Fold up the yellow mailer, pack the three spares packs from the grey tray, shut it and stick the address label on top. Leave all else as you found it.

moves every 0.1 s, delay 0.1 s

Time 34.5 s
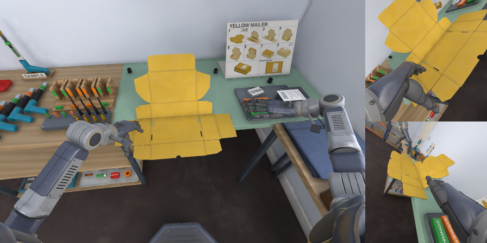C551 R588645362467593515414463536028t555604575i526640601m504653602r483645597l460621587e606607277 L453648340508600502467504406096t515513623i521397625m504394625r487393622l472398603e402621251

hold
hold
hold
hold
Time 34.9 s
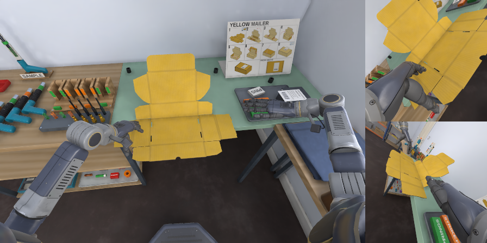C552 R588646361467593514414464537028t555604575i526640601m504653602r483645597l460621587e605607275 L453649338508600501467504406096t515513623i521397625m504394625r487393622l472398603e402621248

hold
hold
hold
Rl500501499
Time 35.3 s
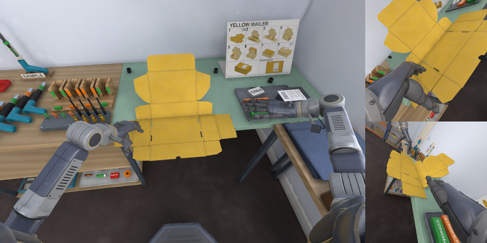C552 R588645361467593514414464537028t555604575i526640601m504653602r483645597l460621587e605607275 L453649339508600501467504406096t515513623i521397625m504394625r487393622l472398603e402621249

Rt506497501i499501499m500497503r500500501
Rt521476514i495491508m500473519r500488511
Rt519446533i491477517m500420517r502443524l503472517
Rt492421545i491474518m502400479r506406498l513432510
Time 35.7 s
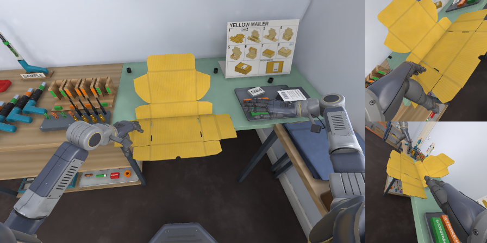C552 R588645361467593514414464537029t564598579i525638604m504645610r483642601l460622587e605607275 L453649339508600501467504406096t515513623i521397625m504394625r487393622l472398603e402621249

Rt447411535i494478512m502428454r507415457l518423477
Rt443436517m502472460l511450458
Rt464464501m501495485l508487467
Rt488486497i500498501m501499494r501499493l503500487
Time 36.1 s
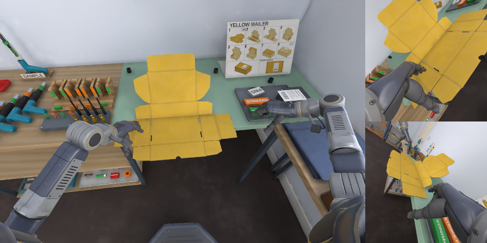C552 R588645361467593514414464537060t531501626i515608623m506545581r490540577l476539574e605607275 L453649339508600501467504406096t515513623i521397625m504394625r487393622l472398603e402621249

Rt493495498m500500496r500500495l502500495
Rt495498499m500500497l501500497
R499499498t497501500i500498501r500501497
R485499490500501501500t499509502i500490502 L503499505501509501500
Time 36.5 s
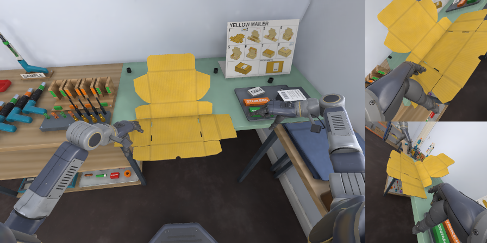C552 R588645361467593514414464537072t516488623i515606624m506544575r490540567l479539560e605607275 L453649339508600501467504406096t515513623i521397625m504394625r487393622l472398603e402621249

R466499478501504502500t500515501i500489502 L507498513502520502500
R454498470502505502500t500515498i500487499 L509498518503527503500
R449497467502505502500t500510494i500489493e478534458 L509497519504530503500
R448497466501505503500t500510488i500489486 L510497520504530503500
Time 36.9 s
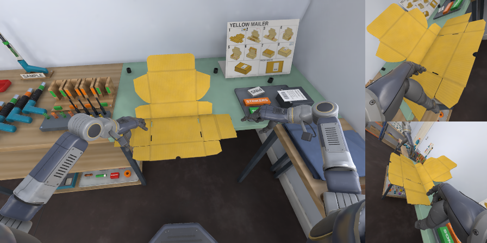C552 R575645353465592517417461540051t515502624i515593626m506543575r490540566l479539559e601618263 L456648344505600502444504417096t515513623i521397625m504394625r487393622l472398603e398616257

R448496466501505503500t501510485i501489484 L510497520504530503500
R448497467502505503500t500505491i500497493 L511496520504530503500
R448497467502505503500t500505494i501497496 L511496520504530503500
R454498470501504503500t499505499i500497500m500500499r500500499 L511498517504525502500
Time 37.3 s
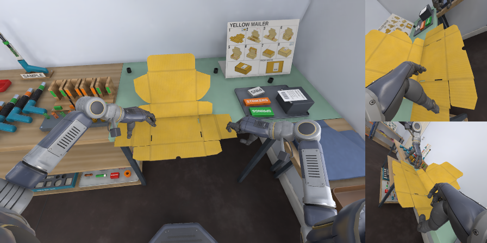C552 R552644339464590522422457546032t516514609i516578609m506543575r490540566l479539559e584632246 L460647353502600506413504452096t515513623i521397625m504394625r487393622l472398603e398607273

R464501477501503502500t500502498i500498498m500500499r499500500e436512483 L510500512503518502500
R471503483501502502500t500504499i500497499m500500499r500500499l500500499 L509501509502514502500
R474505486501502502500t500498500i500502500m500500501r500500501l500499500e424497500 L512502509502512501500
R478516490500502501500t500499499i500501499m500500501l500500501e440492497 L521508511501509501500
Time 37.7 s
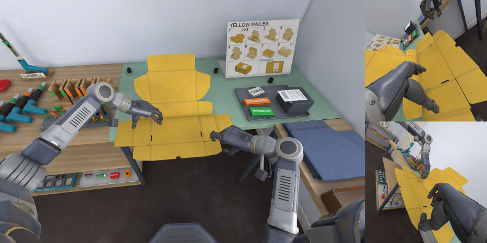C552 R536644330462589527427454550026t516518607i516576608m506543574r490540566l479539559e552638239 L465647360501600509402503481096t515513623i521397625m504394625r487393622l472398603e403602285

R481529494l500500501e466492492 L530512512501507501500
R487537500 L535514512
R492537503r500500499 L533514509e522499516
R497523502 L520509504
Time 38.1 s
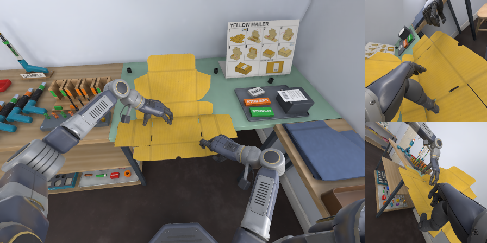C552 R527656328462588527428453551028t516517606i516577607m506543574r490540567l478539560e533635237 L477652365501599510400502492096t515513623i521397625m504394625r487393622l472398603e413601294

hold
hold
hold
hold
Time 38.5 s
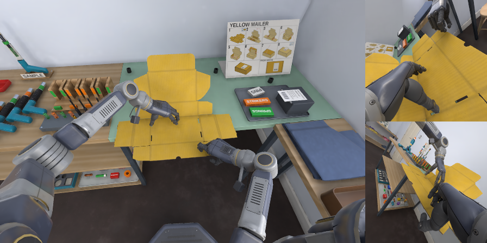C552 R526662328462588527428453551028t516517606i516577607m506543574r490540566l478539560e532635237 L482654366501599510400502491096t515512623i521397625m504394625r487393622l472398603e416600296

hold
hold
L500499499
hold
R501499499 L500498500
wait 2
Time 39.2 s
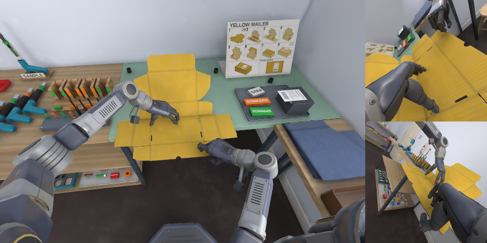C552 R526661328462588527428453551028t516517606i516577607m506543574r490540566l478539560e533635237 L482654366501599510400502491096t515512623i521397625m504394625r487393622l472398603e416600296

R500501500 L501501499
R498510501 L501506499
R494518503 L501512499500500501500
R488515507 L500515499
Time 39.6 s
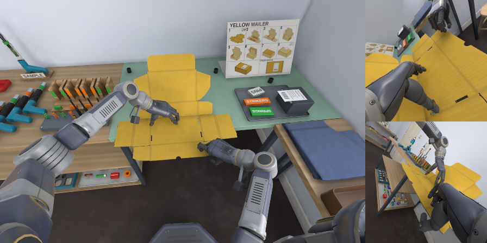C552 R526663329462588527428453551028t516517606i516577607m506543574r490540566l478539560e533635237 L482655367501599510400502491096t515512623i521397625m504394625r487393622l472398603e416601296

R483507511 L500515499500501501500
R481502513e511503502 L500515499
R481499513 L500515499500500502500i500497499
R488492508i500500501 L500516499m500499501
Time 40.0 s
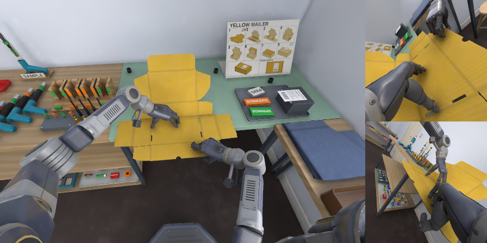C552 R519668334462588527428453551028t516517606i516577607m506543574r490540566l478539560e537636237 L482660367501599511400502492096t515513623i521397625m504394624r487393622l472398603e418603296

R496484504 Li500496499
R498478504500500500500 Lt500498501
R498477506499500499500 Lt500497501
R498477510t499500500e563504507 Lt500496501m499497502
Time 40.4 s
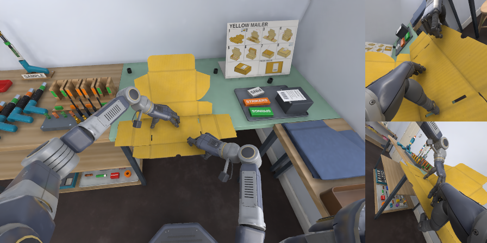C551 R516662337462589527428454551028t517517607i516577608m506543574r490540566l478539560e542637239 L482661368502599512400503492096t515515622i521394624m504395624r487393622l472398603e419603297

R498478512499500499500e583499515
R497479516499500499500t499501500e574492527 Lt500495501i500501500
R497480521499500499500e553488535 Lt501495502m499497503
R496484525499500498500
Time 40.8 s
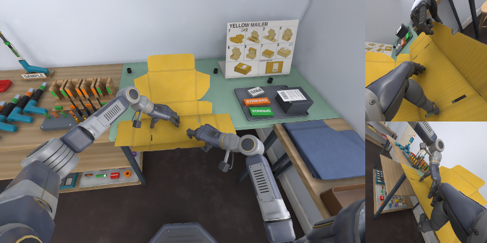C551 R516653342464590526427456552030t517515607i516577608m506543574r490540566l478539560e571636245 L482660368502599512400503492096t515515622i521393624m504395624r487393622l472397603e418603297

R496489527498500497500t498503499 Lt500494502m500496502
R497495528498500497500t498503498
R498500529499500498500
R498505526499500497500t497503498
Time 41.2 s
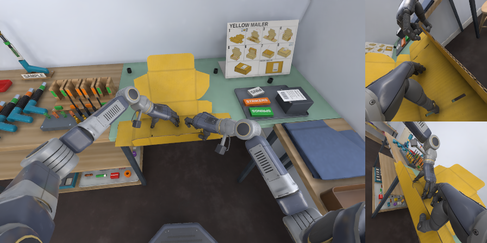C551 R514648352467592523425460553029t517516607i516577608m506543574r490540566l478539560e584630262 L482660368502599512400503491096t515513623i521394624m503394626r487393622l472397603e419603297

R499509524498500496500 Lt500495501
R499512520498500497500t497502499
R500513517498501497500t497501499 Lt500495502m502497501
R501512513499501497500
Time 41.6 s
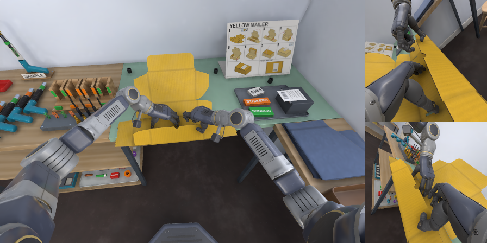C551 R513651361471594520423465554027t516518606i516577608m506543574r490540566l478539560e585625273 L482660368502599512400503491096t515513623i521394624m503394625r487393622l472397603e419603297

R502510508
R502505503
R502500498501500501500t497500500 Lt500495501m503497501
R503494490502499503500t497499500e503505485 Lm504497501
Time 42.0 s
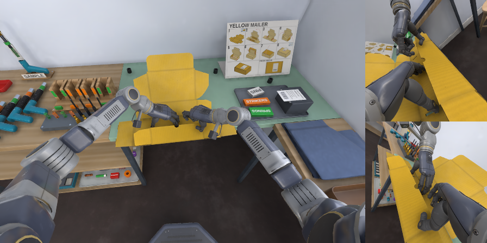C551 R513653364474595519423467555026t517519606i516577608m506543574r490540566l478539560e585624276 L482660369502599512400503491096t515512623i521394624m502393625r487393622l472397603e419603297

R504489481503499504500t497499500
R505490475503500504500
R505495473502500503500t499499500
R505500473501500503500t500499500 Lm503498501
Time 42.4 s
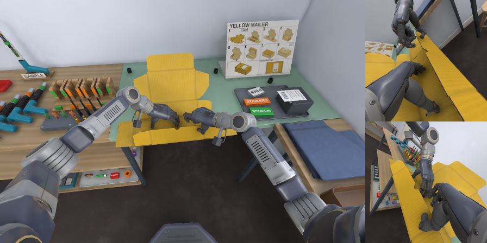C552 R514649356469592523425461553027t514518606i516577608m506543574r490540566l478539560e585628266 L482660369502599512400503491096t516512623i521394624m503393625r487393622l472397603e419603297

R504504474501499503500t501499500 Lt499494501
R503507479501499502500 Lt499495501m504498501
R504506485501500501500t502499500
R511493486e489505482 Lt498496501
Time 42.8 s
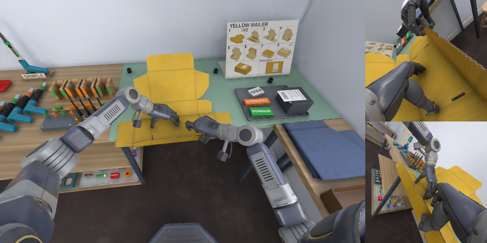C552 R515649346465590525426457552028t514517606i516577608m506543574r490540566l478539560e578634251 L482660369501599512400503490096t516512623i521394624m504393625r487393622l472397603e419603297

R519479485t501500500e498501487
R526474491
R530475498
R532476502
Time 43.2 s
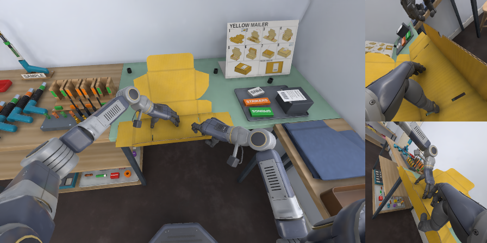C552 R522642340465590526427456552028t516517606i516577608m506543574r490540566l478539560e576635246 L482660369502599512401503490096t516512623i521394624m504393625r487393622l472397603e419603297

R531477503
R520485503 Lt498495501m504499501
R507495502 Lm504499500
hold
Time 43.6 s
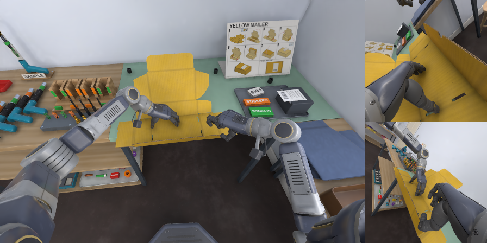C552 R534633340465590526427456552028t516517606i516577608m506543574r490540566l478539560e584632249 L482660369502599512401503490096t516513622i521394624m504393625r487393622l472397603e418603297

Lt497495501
hold
hold
R500501501 Lm504500502
R500502502
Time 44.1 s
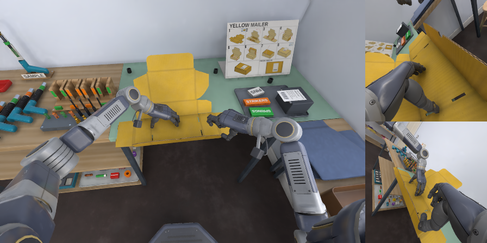C552 R534633341465590526427456552028t516517606i516577608m506543574r490540566l478539560e585632249 L482661369501599512401502490096t516513622i521394624m504393624r487393622l472397603e419603297

hold
Lm504500502
hold
Lm504500502
Lt496495500
Rt500499501i500501500
Rt501493507i499511504m499503509r500500503
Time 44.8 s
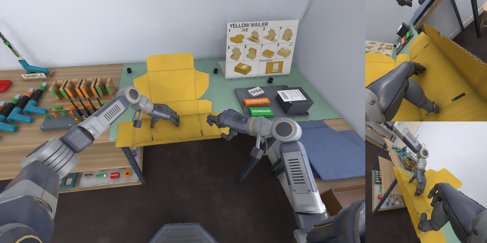C552 R534633341465590526427456552028t516517606i516577608m506543574r490540566l478539560e585631249 L482661369501599512401502490096t516513622i521394624m504393625r487393622l472397603e419603297

Rt502478513i501530506m498520531r499503520l501498509 Lt495494501m504501502
Rt501463509i503544501m498557539r495535546l498514536 Lt496494501
Rt498456493i506538494m499579522r495577539l493554542
Rt497469487m500561503r498579516l488581516
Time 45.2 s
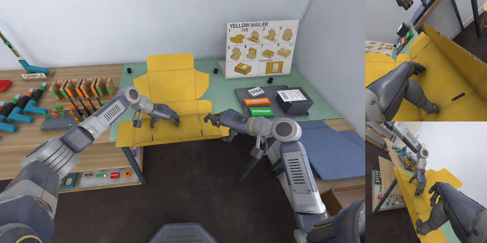C552 R534633341465590526427456552076t518495620i517608614m504565608r489546592l479538575e585631249 L482661369501599512401503490096t515513622i521394624m504393625r487393622l472397603e419603297

Ri502508496l493566491 Lm504502502
Rt499493494m500511495r503517493l498534479
Rt500498498m500506497r501510495l501511488
Rl501505495
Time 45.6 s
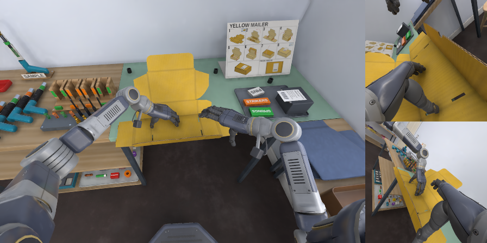C552 R534633341465590526426456552096t515464607i521629607m504627610r487624608l469620590e585631249 L482660369501599512401503490096t515513622i521394624m504393625r487393622l472397603e419603297

Rl500503497
hold
Lm504503502
hold
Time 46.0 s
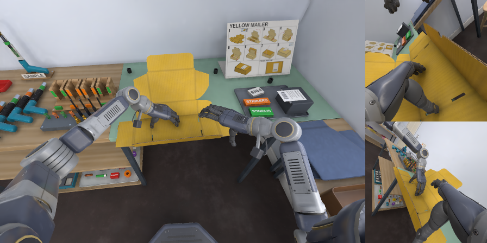C552 R534633341465590526427456552096t515463606i521629607m504630608r487631605l470624585e585631249 L482660369501599512401503490096t515513622i521394624m504393625r487393622l472397603e419603297

R501501501
R508508515493504498500
R518517536485510495500
R523521549480513493500e532471550 L501516496
R524521551479515493500e525467554 Lm504504502
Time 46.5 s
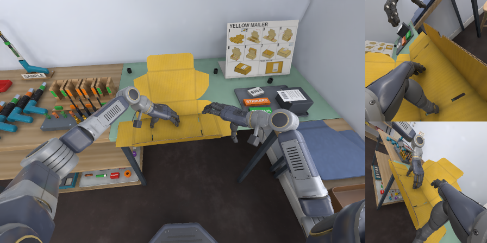C551 R540638350471595515430469564096t515463606i521629607m504630608r487631605l470624585e591628256 L482660369501599512401503490096t515513622i521394624m504393625r487393622l472397603e419603297

R525521551480515493500
R525522551480515493500
R521522548482513493500
R516522545485511494500
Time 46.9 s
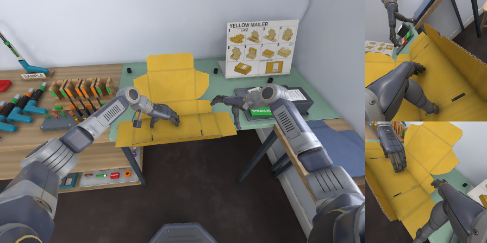C552 R551648371481598489445499583096t515463606i521629607m504630608r487631605l470624585e597613281 L482660368501599512401503490096t515513622i521394624m504393625r487393622l472397603e418603297

R508522539491507496500
R498522532497503498500
R490519522 Lm504504502
R484514512
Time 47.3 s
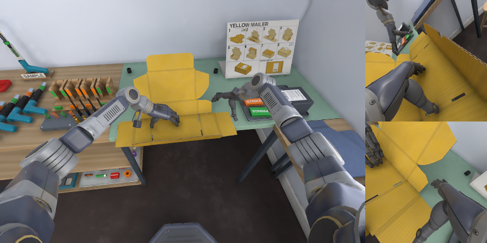C552 R552656386484596478452512587096t515463606i521629607m504630608r487631605l470624585e588602299 L482660368501599512401503490096t515513622i521394624m504393625r487393622l472397603e418603296

R480510504
R477506498e495502501
R489497487499501500500
R508488474497502501500 Lm504505502
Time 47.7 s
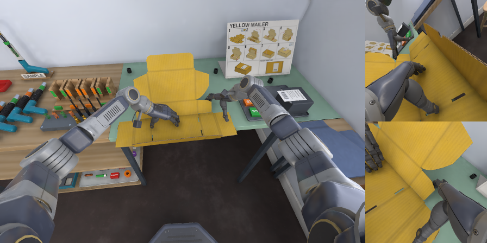C552 R543660387485596478452512587096t515463606i521629607m504630608r487631605l470624585e583602302 L482661368501599512401503490096t515513622i521394624m504393625r487393622l472397603e418603296

R510483465496504501500
R499482461494505502500 Lt495493502
R485483464493505502500i501500500 Lt495493501
R474485471494505502500e506505491
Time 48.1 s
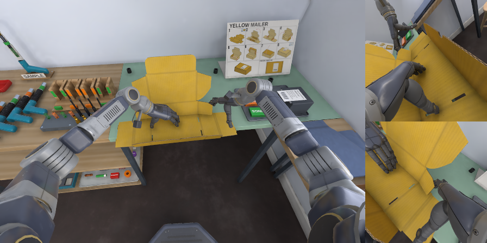C552 R544652372481594473458517589096t515463606i520630607m504630608r487631605l470624585e592607291 L482661368502599512401503490096t515514622i521394624m504394625r487393622l472397603e418603296

R468488479494505502500 Lt495493501
R465492486494507502500i502500500
R463497493494509501500
R462501500495510501500
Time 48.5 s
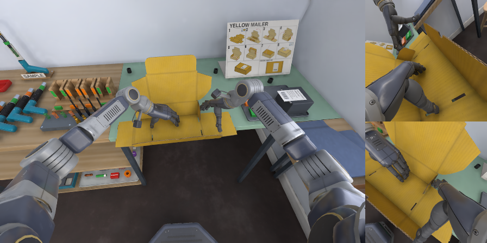C552 R530647363475591468467523592096t515463606i520630606m504630608r487631605l470624585e592609290 L482660368502599512401503490096t515513622i521394624m504393625r487393622l472397603e418603296

R465505506496510501500 Lm505505502
R470508510496509501500i502500501
R479508512497507500500 Lt496494501
R487508512498505500500e489494511
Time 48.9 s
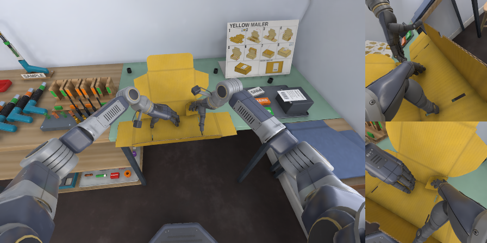C552 R516649366469589466481529594096t515463606i522630607m504630608r487631605l470624585e584609296 L482660368501599512401503489096t515513622i521394624m504393625r487393622l472397603e418603296

R497503504
R507496494501498500500
R520490489503493500500i500500499
R532487488504489500500
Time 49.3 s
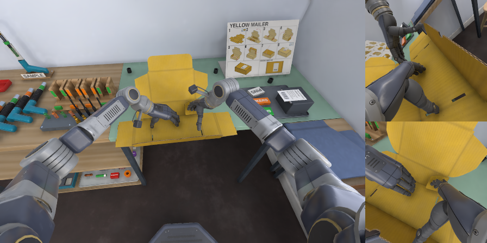C552 R516649366470589466481529594096t515463606i522630608m504630608r487631605l470624585e583608297 L482660368501599512401503490096t515513622i521394624m504393625r487393622l472397603e418603296

R537484492504488500500i499501499
R536481498504489500500i499501500
R528477502503491499500i499500500e516488498
R519475503502494499500e512485504
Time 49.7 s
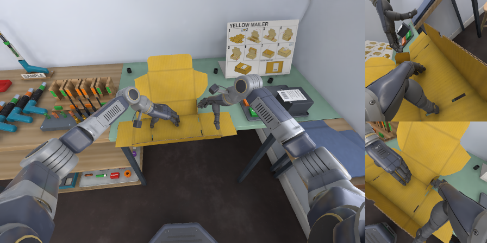C552 R531641363475591468466523591096t515463606i521630607m504630608r487631605l470624585e592608291 L482660368501599512401503490096t515513622i521394624m504394625r487393622l472397603e418603296

R510482503
R503492502 Lm504505503
R500499501500500500500 Lt495494501
hold
